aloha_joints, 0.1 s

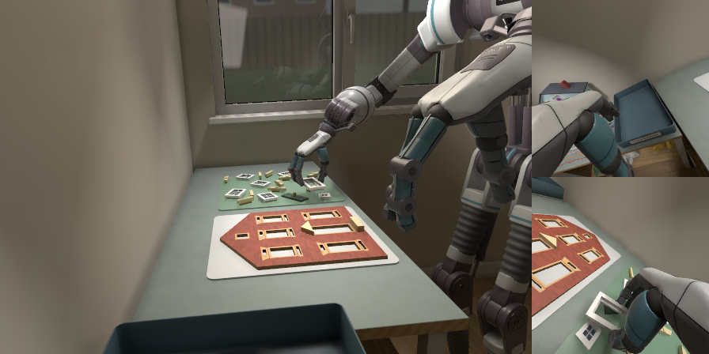R joints 1 60 -24 125 19 -62 54, 474 -334 72, 0 -1 -100, 100 -7 0, 53, tips 22 21 153, 30 94 154, 6 95 154. L joints 32 58 -15 102 52 -73 19, 673 483 282, 0 0 -100, -100 0 0, 119, tips 21 13 152, 30 -130 154, 6 -130 154. Torso joints 569. Base. Camera 977 780 418, -28 -92 -26, -95 30 -5
[0.561, 1.016, -0.260, 1.785, 0.904, -1.279, 0.333, 1.00, 0.021, 0.013, 0.152, 0.030, -0.130, 0.154, 0.006, -0.130, 0.154, 0.022, 1.044, -0.414, 2.188, 0.334, -1.087, 0.938, 0.45, 0.022, 0.021, 0.153, 0.030, 0.094, 0.154, 0.006, 0.095, 0.154, 0.569, 0.000, 0.000, 0.000]

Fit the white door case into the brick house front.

[0.560, 1.016, -0.260, 1.784, 0.905, -1.278, 0.333, 1.00, 0.021, 0.013, 0.152, 0.030, -0.130, 0.154, 0.006, -0.130, 0.154, 0.101, 1.032, -0.489, 2.172, 0.403, -1.018, 0.785, 0.32, 0.022, 0.034, 0.151, 0.030, 0.085, 0.153, 0.006, 0.090, 0.153, 0.569, 0.000, 0.000, 0.000]
